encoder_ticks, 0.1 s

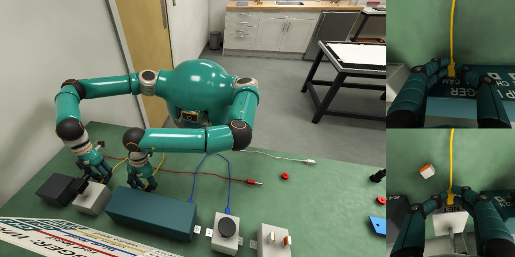R joints 103 82 -65 103 99 -80 -49, 542 -259 903, 13 17 -98, -10 98 15, 7, tips 0 -13 145, 12 9 146, -12 12 147. L joints 122 28 -74 77 88 -87 -18, 542 -87 902, 15 -7 -99, 7 100 -6, 7, tips 0 15 145, 12 -8 146, -12 -11 146. Torso joints 374. Base. Camera 802 188 1499, -70 -20 -68, -24 97 -3
3215,2986,1306,3224,3178,1137,1486,7,0,-13,145,12,9,146,-12,12,147,3436,2364,1208,2930,3054,1055,1848,7,0,15,145,12,-8,146,-12,-11,146,374,0,0,2048

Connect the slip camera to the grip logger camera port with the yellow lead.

3217,2986,1308,3223,3178,1135,1489,17,0,-20,145,12,18,147,-12,19,146,3438,2364,1210,2927,3055,1053,1849,16,0,19,145,12,-19,146,-12,-19,146,375,0,0,2048
